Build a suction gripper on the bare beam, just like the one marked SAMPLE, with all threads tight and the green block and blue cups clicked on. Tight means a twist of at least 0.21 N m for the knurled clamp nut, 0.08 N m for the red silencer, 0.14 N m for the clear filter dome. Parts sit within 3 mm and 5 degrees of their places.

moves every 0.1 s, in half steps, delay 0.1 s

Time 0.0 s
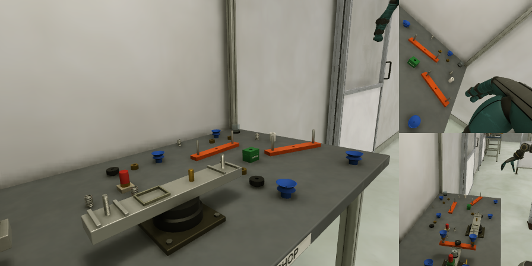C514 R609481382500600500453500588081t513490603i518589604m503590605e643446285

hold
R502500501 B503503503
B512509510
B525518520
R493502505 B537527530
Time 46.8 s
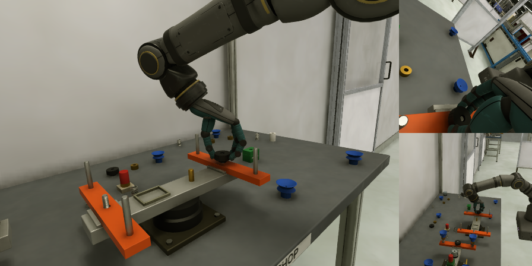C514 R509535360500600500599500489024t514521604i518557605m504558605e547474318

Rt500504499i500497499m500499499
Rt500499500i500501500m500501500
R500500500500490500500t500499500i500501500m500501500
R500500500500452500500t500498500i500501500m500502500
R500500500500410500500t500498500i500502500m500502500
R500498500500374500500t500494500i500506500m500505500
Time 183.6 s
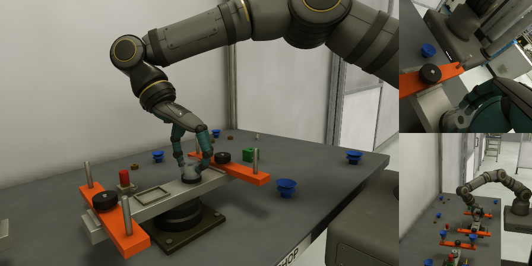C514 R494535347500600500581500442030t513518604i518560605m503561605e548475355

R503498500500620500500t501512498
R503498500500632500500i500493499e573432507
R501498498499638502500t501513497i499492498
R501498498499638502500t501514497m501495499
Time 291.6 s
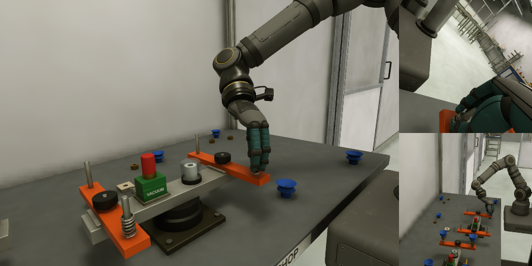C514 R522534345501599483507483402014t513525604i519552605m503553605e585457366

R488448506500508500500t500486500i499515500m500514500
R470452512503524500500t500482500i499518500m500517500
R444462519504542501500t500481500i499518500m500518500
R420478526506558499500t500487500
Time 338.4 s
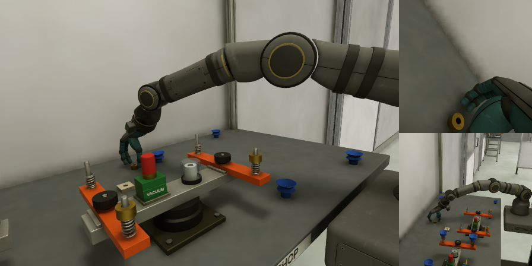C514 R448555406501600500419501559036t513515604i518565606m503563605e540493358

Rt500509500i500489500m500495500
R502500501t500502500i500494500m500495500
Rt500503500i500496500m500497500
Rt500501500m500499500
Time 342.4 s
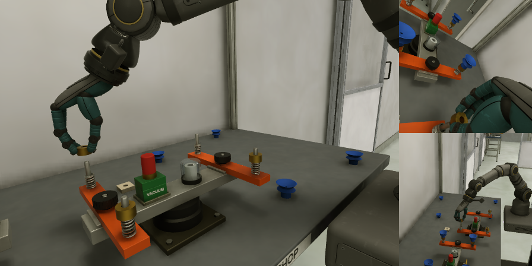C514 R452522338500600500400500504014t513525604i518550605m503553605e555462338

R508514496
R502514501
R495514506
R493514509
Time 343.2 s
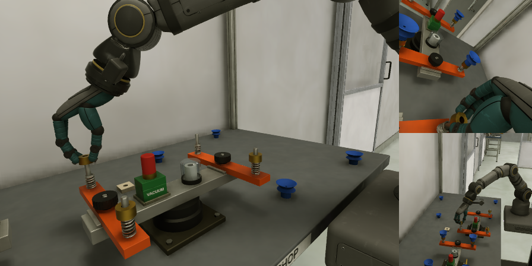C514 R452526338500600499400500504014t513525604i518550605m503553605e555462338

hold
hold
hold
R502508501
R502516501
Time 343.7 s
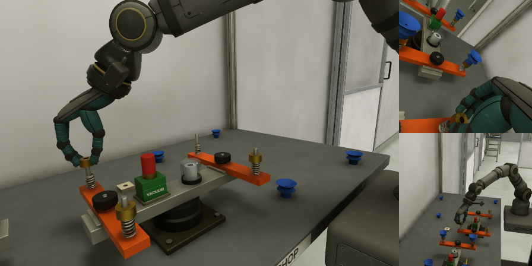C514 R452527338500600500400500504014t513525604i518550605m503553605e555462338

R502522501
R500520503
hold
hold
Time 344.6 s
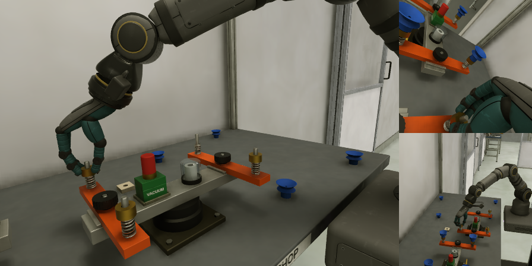C514 R452531338500600500400500504014t513525604i518550605m503553605e554463338

Rt501500500i500500501m500499500
Rt500499500i500501500m500501500
R502496501t500498500i500501500m500502500
R502484501t500498500i500502499m500503500
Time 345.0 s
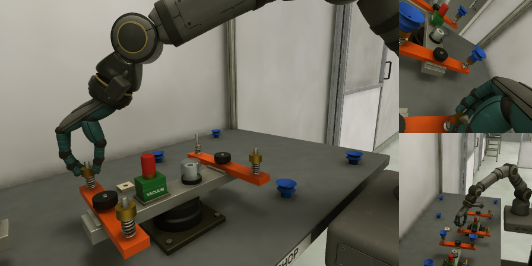C514 R452531338500600500400500504017t513523604i518551606m503553605e554463338

R505466504t500497500i500503500m500503500
R519440515500498500500t500492500i500511500m500509500
R542426531t500487500i500516500m500513500
R575432554500494500500t500483500i500519500m500517500
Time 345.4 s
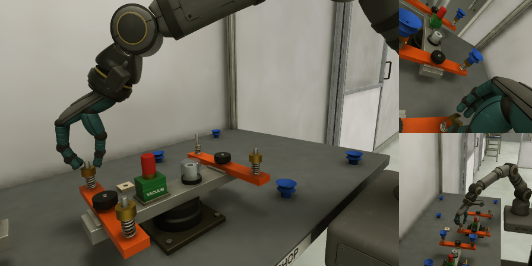C514 R453525339500600500400500504028t513518604i518558605m503560605e557460339

R603452574500494500500t500482500i500518500m500517500
R623478587500492500500t500488500
R630496593500492500500
R635506594501492498500
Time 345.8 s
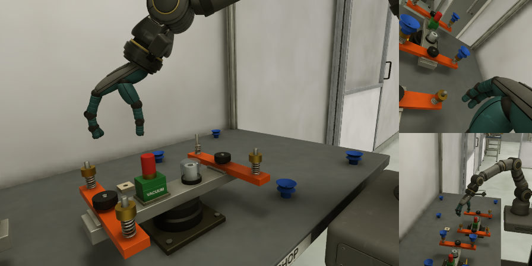C514 R469517350499600500400499501066t513500605i518578606m503578605e573452342

R634510596500492497500
R635510594500492497500
R635512594498492499500
R635512594500492500500
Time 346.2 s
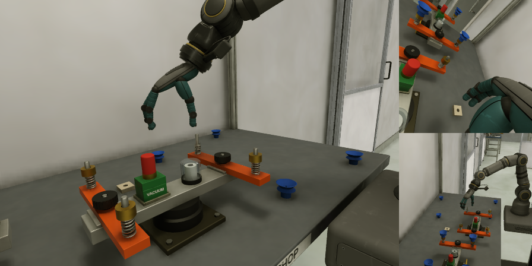C514 R490519365500600500400500496068t513499604i518579605m503579605e586448339

R632518594500492500500
R627534591501492498500
R618556586500492497500
R599584571
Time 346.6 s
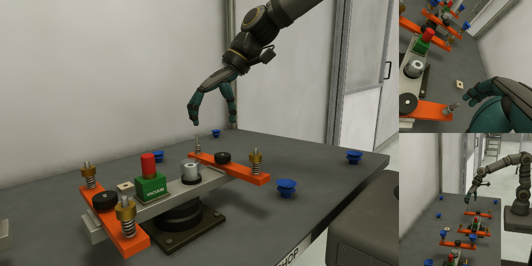C514 R511523380499600500400499492068t513499604i518579605m503579605e592447337

R575604554498494499500
R548608536
R528596520
R514574511
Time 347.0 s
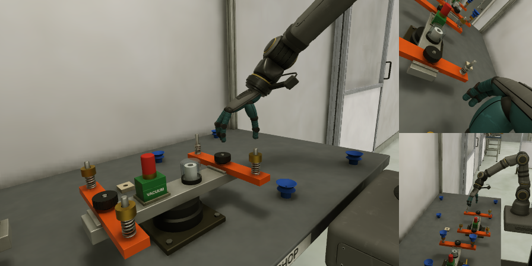C514 R523538388500600500401500488068t513499604i518579605m503579605e588448345

R506550505
R502528501
hold
hold
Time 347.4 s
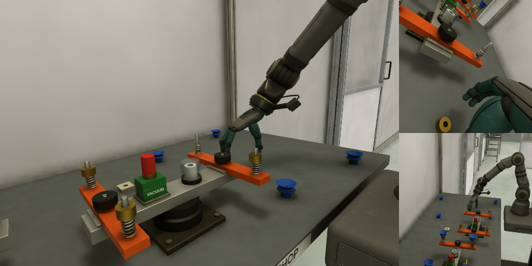C514 R524547389500600500401500489068t513499604i518579605m503579605e586449348

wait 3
R500500500
hold
hold
R497520500t500506500i500495500m500494500
R498538499t500511500i500489500m500489500
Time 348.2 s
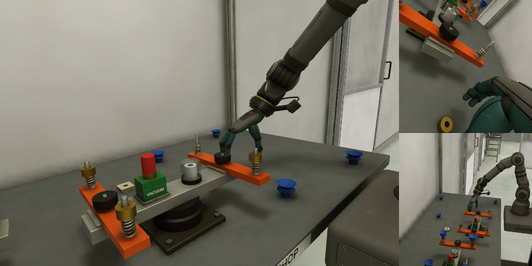C514 R524547389500600500401500488066t513500605i518578606m503578605e586449349

R498550499t500512500i500489500m500488500
R500548500t500511500i500489500m500488500
R502534501t500511500i500488500m500488500
R502520501t500510500i500488500m500488500
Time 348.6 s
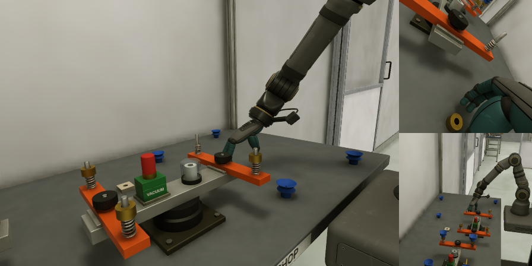C514 R524555388500600500401500488037t513513605i518564606m503563605e584451353

Rt500510500i500488500m500489500
Rt500510500i500494500m500495500
Rt500500499m500499500
Rt500505498i500495498m500497499
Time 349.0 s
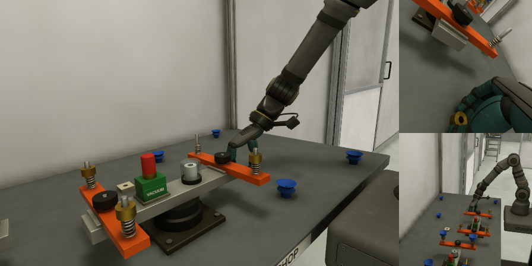C514 R524556389500600500401500489018t513523605i518554606m503554605e583452354

Rt501508498i499492498m501495499
Rt501510498i499492498
hold
R499496502t500509498m500496499
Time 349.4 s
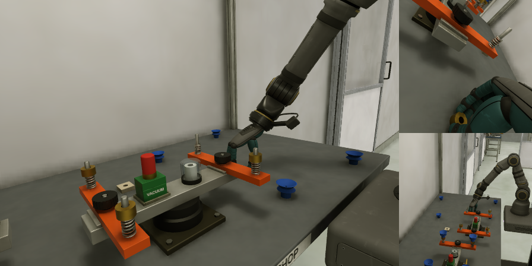C514 R524556389500600500401500489015t513524604i518551605m504552605e583452354

R499482502i500494498
R497460500m500496498
R492420497
R483384492500498500500
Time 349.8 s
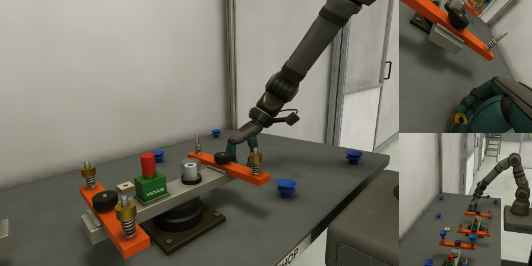C514 R523551388500600500401500489015t513524604i518550605m503552605e585450351

R461362482500496500500
R440360470500494500500
R411380458500492500500
R393406448500492500500
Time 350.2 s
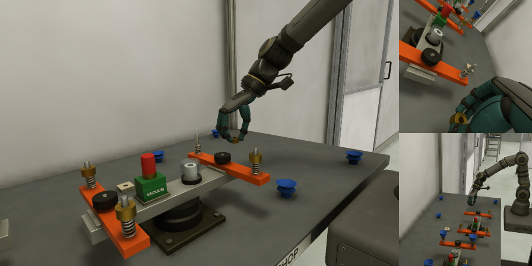C514 R515529384500600500401500486015t513524604i518550605m503552605e589447341

R390438446500492500500
R402462450500492500500
R429484464499494502500
R456500478499496502500
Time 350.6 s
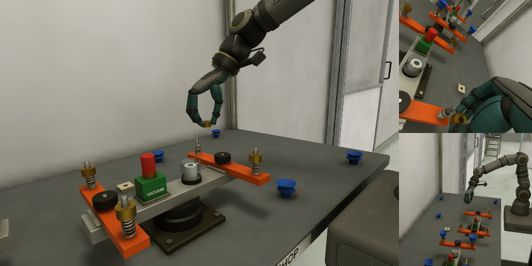C514 R499521376501600501402501481015t513524604i518550605m503552605e585448342

R477506490
hold
R497502500
hold
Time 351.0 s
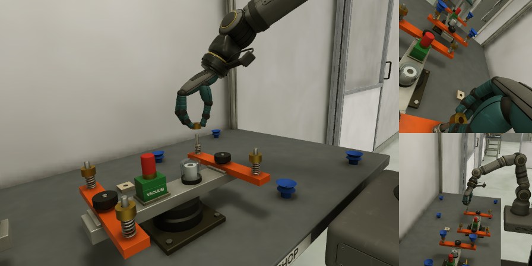C514 R496522374500600500402500480015t513524604i518550605m503552605e584449344

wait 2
R506504499
R510510497
R507514498
R502514501
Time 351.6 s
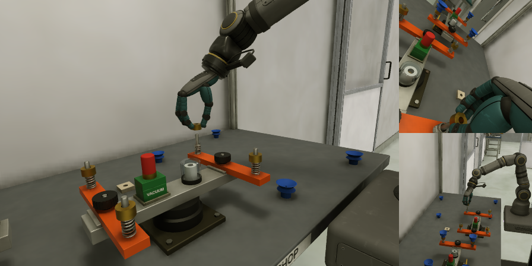C514 R497523374500600500402500481015t513524604i518550605m503552605e584449343

R493514505
R489514507
R493514505
R499510502
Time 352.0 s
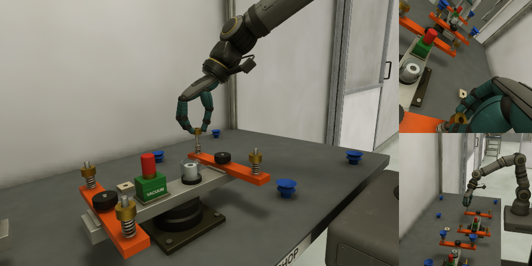C514 R496525375500600500402500480015t513524604i518550605m503552605e582449345

R503508500
R502504501
hold
hold
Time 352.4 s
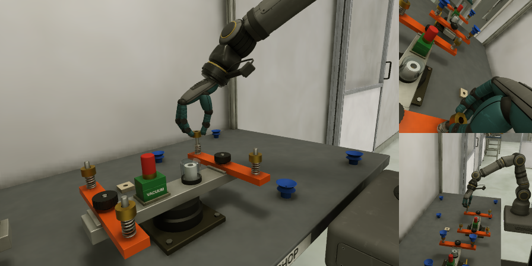C514 R496526375500600500402500481015t513524604i518550605m503552605e582449345

R502510501t500510497i499495499m500497499
R502518501
R502524501
R500520503
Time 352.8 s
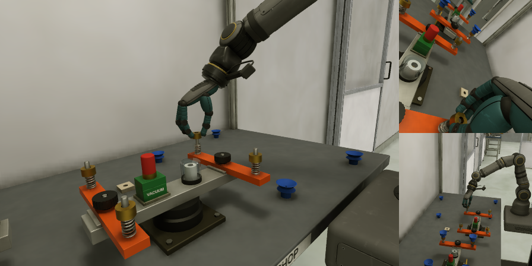C514 R496528375500600500402500480015t513524604i518551606m503552605e582449345

R500514503
hold
hold
hold
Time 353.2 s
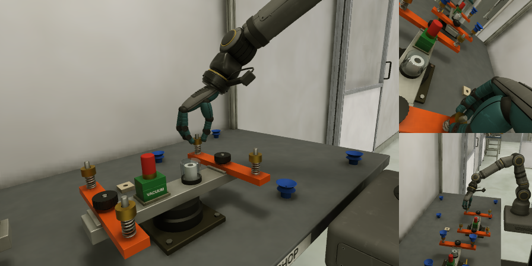C514 R496531375500600500402500480015t513524604i518551606m503552605e581450346

Rt500507498i500495498m500497499
Rt500502500i500498500m500499500
Rt500499500i500501500m500501500
R500498500t500499500i500502500m500502500
R500486500t500498500i500502500m500502500
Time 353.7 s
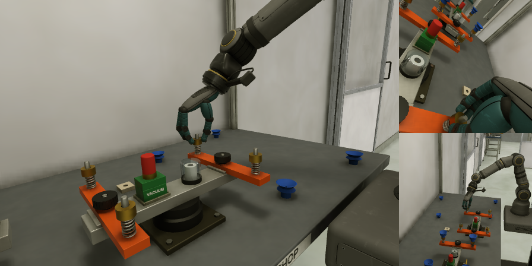C514 R496531375500600500402500481017t513523604i518552606m503553605e581450346

R501472506t500498500i500503500m500503500
R504462524500508500500t500495500i500507500m500507500
R508464547497518500500t500489500i500513500m500512500
R514476582496534502500t500484500i500517500m500516500
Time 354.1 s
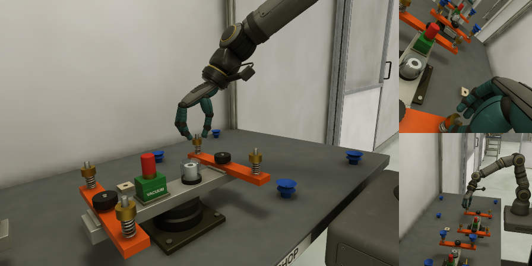C514 R496527376500600500402500482025t513519604i518557606m503558605e582449345

R518492609496546502500t500482500i500518500m501517500
R520506626496552502500t500481500i500518499m501518500
R522514630496554502500t500482499i500517499m500518500
R523518633495556503500i500512499m500514500
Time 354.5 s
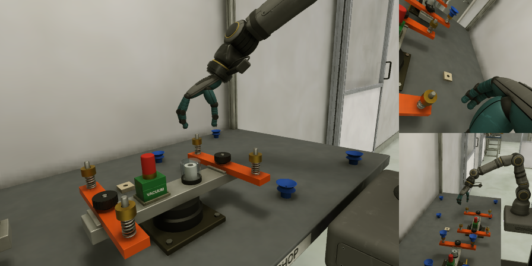C514 R499525393499600498400499507069t513498605i518579606m504579606e581451349

R524520631496556505500i500507499
R523520633496556505500e471520536
R524520634499556504500
R523520633499556504500
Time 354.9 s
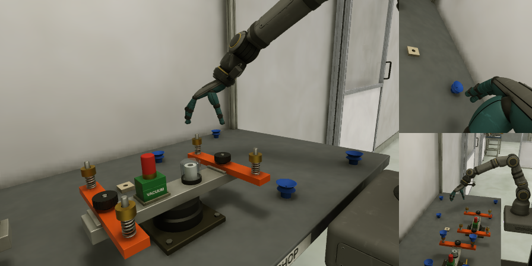C514 R502528414496600495407498537081t513489603i518589604m503590606e577454356

R523520633499556504500
R524520631499556504500
R524520631499556504500
R522520630499556504500
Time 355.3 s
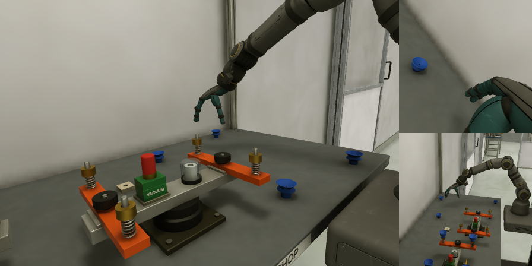C514 R506532435492600496423497564081t513489603i518588605m503590606e571460363

R521520631501556506500
R521520631501556506500
R521520629502556507500
R520522626502554507500
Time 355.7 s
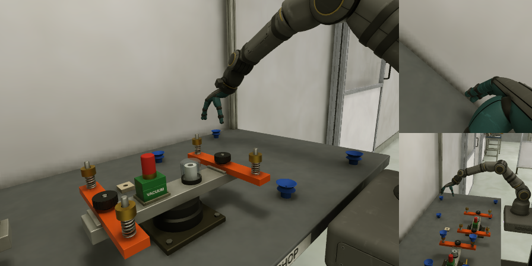C514 R509535457489599498447496585081t513489603i518588605m503590606e564470371

R520524620502550507500
R518526603502544504500
R514528585502536504500
R508528557503526502500
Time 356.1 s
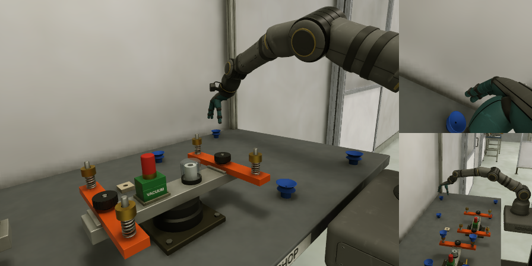C514 R512539476486599502472494596081t513489603i518588605m503590606e560487380

R505524535502516501500
R502516517
hold
hold
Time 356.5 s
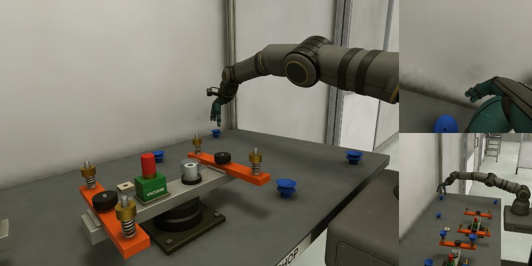C514 R513542482486599504481494598081t513489603i518588605m503590606e560494384

hold
hold
R498518499t500510502i500494501m500494500
R497538498t500516502i500489501m500489500
R497552498t500515501i500489500m500489500
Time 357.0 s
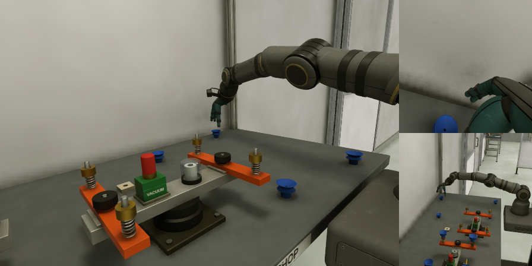C514 R513544482485599504481493598079t513494604i518584606m503587606e560495384

R498550499t500511500m500489500
R500536500t499509499i500493499m500489499
Rt499511500i500489500m500489500
R500506500t500513500i500488500m500488500
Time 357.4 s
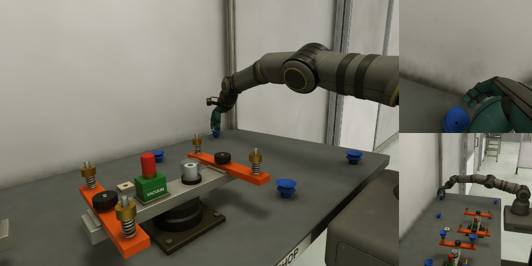C514 R512551481485599504481493598051t513509605i518573605m503572605e559497384

Ri500488500m500488500
Rt500502500i500499500m500499500
R502500501t500506498i500496499m500499499
Rt501512497i500494499m500498499
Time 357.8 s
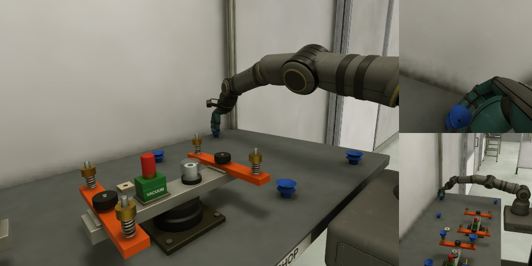C514 R512552481485599504481493598035t513516605i518564606m503564606e559497384

Rt501513497i500492499m500496499
Rt501512498i499491499m500494499
R501496498
R498484493500498500500t501512497i499491498
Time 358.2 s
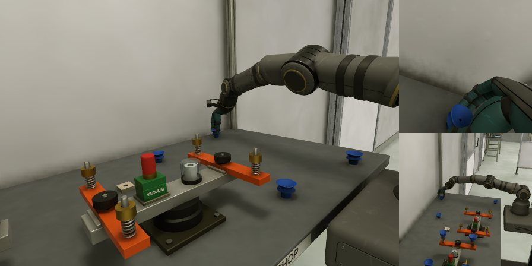C514 R512552482485599504481493598031t513519604i518562605m503563605e559497384

R492470484500496500500t501513497
R480456454502488501500
R466450420500478500500
R451450387500470500500
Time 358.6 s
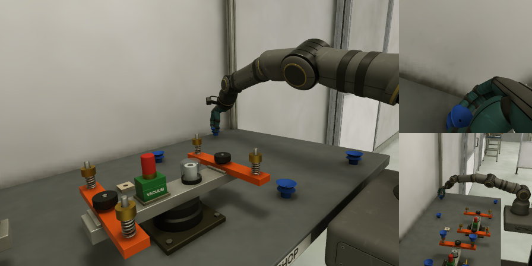C514 R511547478485599504478493597031t513518604i517562605m503563605e558488379

R445456370500464500500
R441464362498462499500
R441466359498462499500
R441468359498462499500
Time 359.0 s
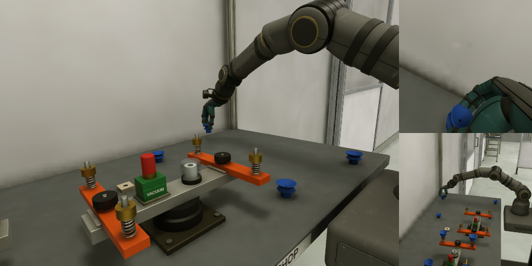C514 R502541457484599501460492591031t513518604i517562605m503563605e559471367

R441468359498462499500
R441468359497462500500
R441468359497462500500
R441468362497462500500
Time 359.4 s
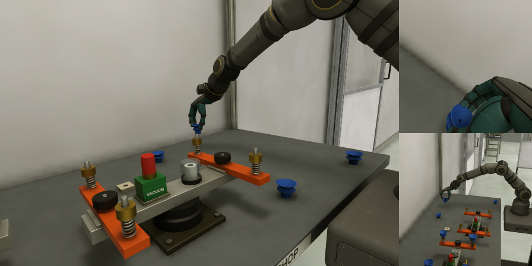C514 R492536434485599498442493581031t513518604i517562605m503563605e563462358

R441468362500462500500
R441468362500462500500
R440468360500462500500e512478453
R441468362498462499500e508484458
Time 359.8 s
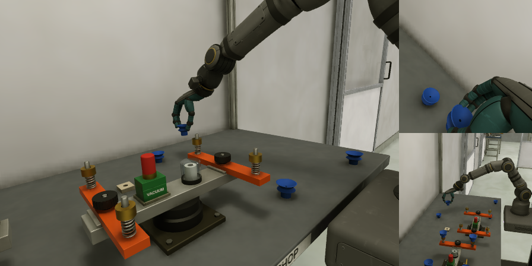C514 R483530412485599495426492567031t513518604i517562605m503563605e566457350

R441468362498462499500e505488461
R441468362498462499500e503490467
R441470362498462499500e501492470
R441468362499462502500e495496473
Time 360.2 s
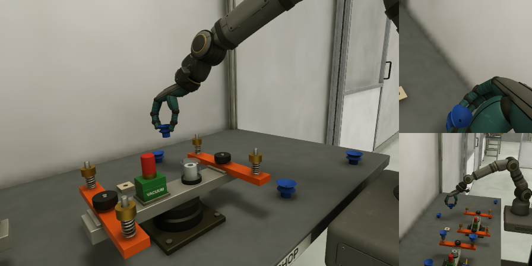C514 R473525389488599492413493549031t513518604i517562605m503563605e567455344

R441468362499462502500
R441468362499462502500
R441468362500462500500
R442472364500462500500
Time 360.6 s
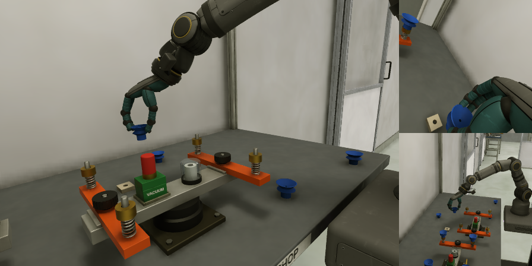C514 R463520366489599489405493530031t513518604i517562605m503563605e565455340

R445474373500464500500
R451482387497468500500
R461492408497474500500
R472502435499482502500
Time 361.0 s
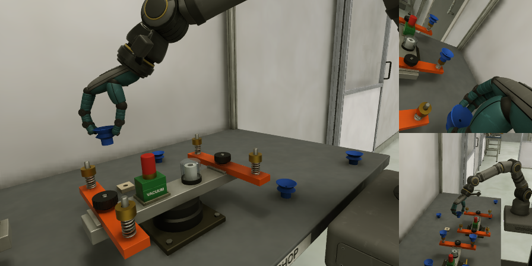C514 R455517345492599487401494511031t513518604i517562605m503563605e560458337

R484508459
R492508481
R498504493500498500500
Rt500513497
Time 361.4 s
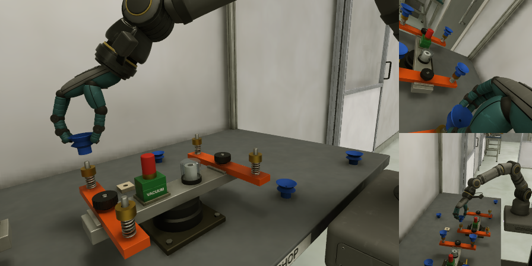C514 R452518338492599487400493505031t513518604i517562605m503563605e558459336

R502500501
hold
hold
hold
